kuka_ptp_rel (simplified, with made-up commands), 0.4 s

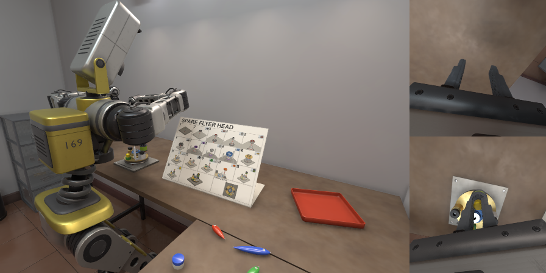R joints 98 -19 -95 76 -89 80 67, 351 198 121, 15 8 -99, 48 -88 0, 15. L joints 98 86 -91 91 -90 97 -161, 380 514 146, 0 1 -100, -24 97 1, 46. Torso joints 362. Base. Camera -273 -723 453, 75 60 -28, 63 -78 1

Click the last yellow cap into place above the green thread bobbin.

R: PTP_REL {A1 -1.28, A2 -0.27, A3 -1.32, A4 -0.28, A5 -0.78, A6 -1.07, A7 0.09}
R: GRIP(0.0)
L: PTP_REL {A1 -0.02, A2 -0.03, A3 -0.01, A4 -0.06, A5 0.01, A6 -0.02, A7 -0.03}
